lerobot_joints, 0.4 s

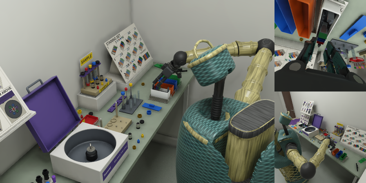R joints 145 65 43 128 -92 -51 39, 674 -269 922, 54 25 -80, -39 92 2, 33. Torso joints 431. Base. Camera -598 977 1922, 66 -55 -52, -65 -76 -2
{"j1.pos": 145.1, "j2.pos": 65.1, "j3.pos": 43.5, "j4.pos": 128.0, "j5.pos": -91.9, "j6.pos": -50.9, "j7.pos": 38.8, "grip.pos": 30, "t1.pos": 431.2, "forward.pos": 0.0, "left.pos": 0.0, "turn_left.pos": 0.0}

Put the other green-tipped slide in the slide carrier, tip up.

{"j1.pos": 145.3, "j2.pos": 55.7, "j3.pos": 48.4, "j4.pos": 125.2, "j5.pos": -86.9, "j6.pos": -50.7, "j7.pos": 43.4, "grip.pos": 30, "t1.pos": 431.9, "forward.pos": -0.1, "left.pos": 0.0, "turn_left.pos": 0.0}
